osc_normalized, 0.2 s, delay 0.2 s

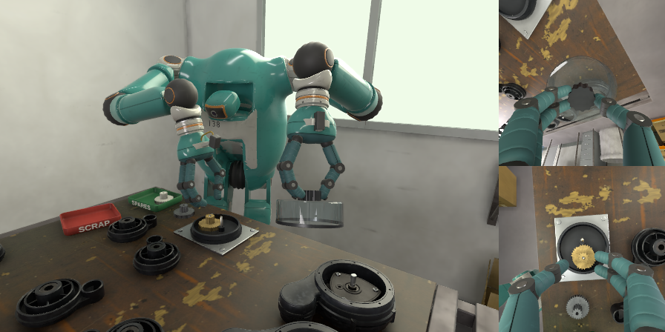R 523 42 81, 16 28 -95, 87 -49 0, 37, tips 0 -28 145, 12 27 146, -12 26 146. L 619 259 147, 35 2 -94, -30 95 -9, 29, tips 0 24 145, 12 -23 146, -12 -22 146. Base. Camera 1113 226 325, -95 -15 -27, -15 99 1

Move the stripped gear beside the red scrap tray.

[-0.001, 0.001, -0.005, 0.000, 0.000, 0.000, 0.40, 0.000, 0.000, 0.000, 0.000, 0.000, 0.000, 0.000, 0.000, 0.000, 0.000, 0.000, 0.000, 0.000, 0.000, 0.000, 0.77, 0.000, 0.000, 0.000, 0.000, 0.000, 0.000, 0.000, 0.000, 0.000, 0.000, 0.000, 0.000]
